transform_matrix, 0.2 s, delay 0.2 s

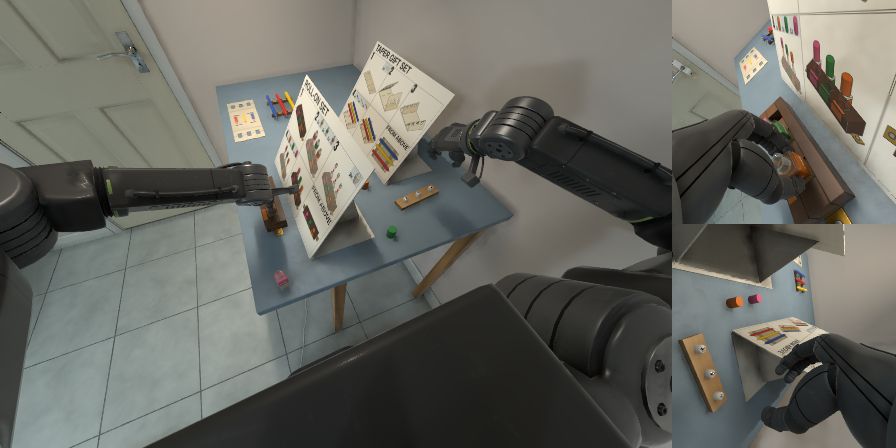R 422 -439 190, 18 -50 -84, 94 35 0, 36, tips 13 15 104, 20 64 105, 5 63 105, -9 34 55, -18 33 50. L 557 -13 59, 0 0 -100, -100 2 0, 21, tips 13 -21 105, 20 -55 106, 5 -55 106, -8 -36 47, -18 -35 43. Base. Camera 120 -30 540, 53 -22 -82, -38 -92 0
right matrix: -0.293 0.939 0.183 0.422 0.792 0.345 -0.504 -0.439 -0.536 -0.003 -0.844 0.190; gripper: 0.036; thumb: 0.013 0.015 0.104; index: 0.020 0.064 0.105; middle: 0.005 0.063 0.105; ring: -0.009 0.034 0.055; little: -0.018 0.033 0.050
left matrix: -0.022 -1.000 -0.002 0.557 -1.000 0.022 0.001 -0.013 -0.001 0.002 -1.000 0.059; gripper: 0.021; thumb: 0.013 -0.021 0.105; index: 0.020 -0.055 0.106; middle: 0.005 -0.055 0.106; ring: -0.008 -0.036 0.047; little: -0.018 -0.035 0.043
base: 0.000 0.000 0.000

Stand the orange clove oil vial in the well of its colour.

right matrix: -0.293 0.939 0.183 0.422 0.792 0.345 -0.504 -0.439 -0.536 -0.002 -0.844 0.190; index: 0.020 0.063 0.105; little: -0.017 0.033 0.050
left matrix: -0.023 -1.000 -0.002 0.558 -1.000 0.023 0.001 -0.013 -0.001 0.002 -1.000 0.064; gripper: 0.029; thumb: 0.013 -0.017 0.105; index: 0.020 -0.062 0.106; middle: 0.005 -0.062 0.106; ring: -0.008 -0.036 0.048; little: -0.018 -0.034 0.044
